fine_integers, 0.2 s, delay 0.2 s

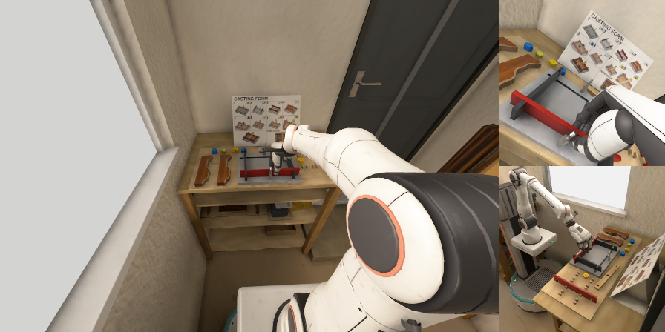R 613 5 68, 2 2 -100, 100 -1 2, 10, tips 20 50 177, 34 81 178, 8 82 177, -14 61 79, -31 59 72. Camera 26 153 601, 76 -3 -65, -4 -100 0
61321,497,6826,-22325,-22083,-518,1017,2027,5020,17652,3368,8125,17818,826,8209,17747,-1408,6138,7935,-3128,5942,7232

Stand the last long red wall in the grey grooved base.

62026,-2040,10104,-23777,-20556,-526,2466,2143,4347,17679,3364,8958,17846,928,8939,17768,-1390,5845,8869,-2982,5583,8195
